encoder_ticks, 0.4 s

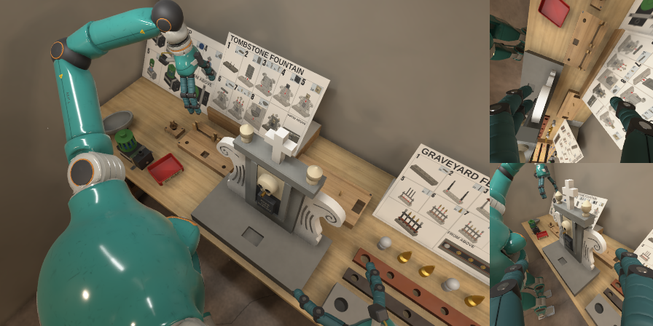R joints 115 129 -82 118 164 -69 30, 331 -296 429, 28 84 -47, 95 -32 0, 126, tips 0 -75 145, 12 74 147, -12 74 147. L joints 132 99 -84 108 -58 96 79, 399 313 397, 17 -18 -97, 80 60 3, 117, tips 0 68 146, 12 -66 147, -12 -67 147. Torso joints 459. Base. Camera 107 -317 1063, 31 45 -83, 82 -57 0
3357,3515,1112,3386,3912,1266,2394,126,0,-75,145,12,74,147,-12,74,147,3550,3173,1092,3281,1384,3136,2946,117,0,68,146,12,-66,147,-12,-67,147,459,0,0,2048

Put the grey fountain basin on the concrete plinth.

3357,3514,1112,3386,3911,1266,2394,126,0,-75,145,12,73,146,-12,74,147,3464,3343,1066,3354,1287,3052,2978,118,0,68,146,12,-67,147,-12,-67,146,459,0,0,2048
